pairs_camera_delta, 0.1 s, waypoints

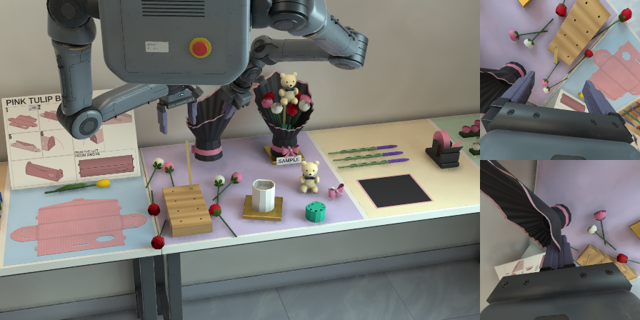R -43 -151 2245, -32 61 72, 64 70 -31, 5. L -189 -109 2120, -1 87 50, -78 31 -54, 94. Base. Camera 1227, 1 -87 -50

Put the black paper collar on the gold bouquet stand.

R: position x=+81 y=-18 z=-82 rotation rx=-2.1 ry=-22.2 rz=-14.6 grip=-5 | L: position x=+0 y=+0 z=+0 | base forward=+0 left=+0 turn_left=+0.0
